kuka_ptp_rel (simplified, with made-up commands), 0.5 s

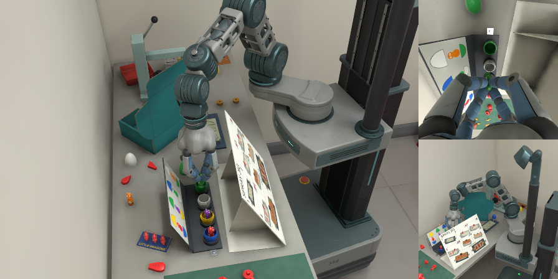R joints 46 -81 24 94 -13 53 -79, 508 178 137, 4 20 -98, -58 80 14, 9, tips 0 -14 157, 15 0 157, 0 14 157, -14 0 157. Torso joints 484. Base. Camera 727 990 1026, -22 -71 -67, -94 33 -4

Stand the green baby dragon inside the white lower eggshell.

PTP_REL {A1 -0.46, A2 0.43, A3 0.75, A4 -0.46, A5 -1.15, A6 -0.11, A7 -2.80}
GRIP(0.0)
